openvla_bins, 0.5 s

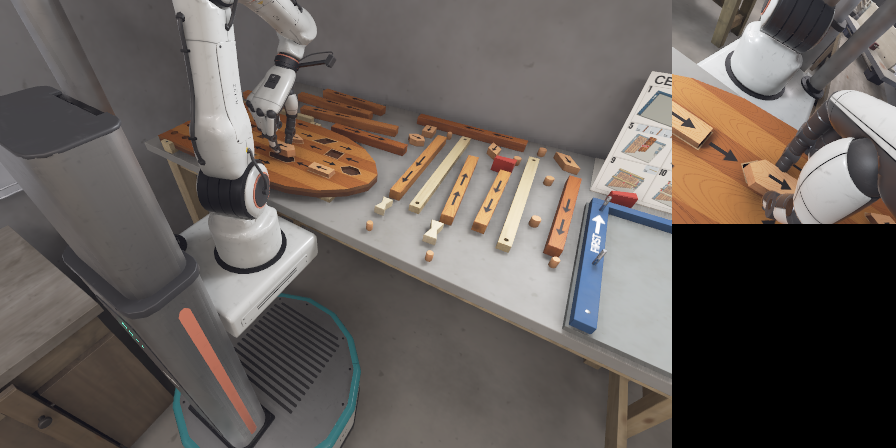R -152 -226 933, 1 73 69, -53 58 -61, 14, tips 22 41 176, 22 89 178, 9 64 89, -15 61 79, -31 59 72. Base. Camera 1409, -1 -73 -69

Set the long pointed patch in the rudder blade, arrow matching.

125 132 123 128 130 130 0 128 128 128 128 128 128 128 128 128 128 128 128 128 128 128 128 128 128
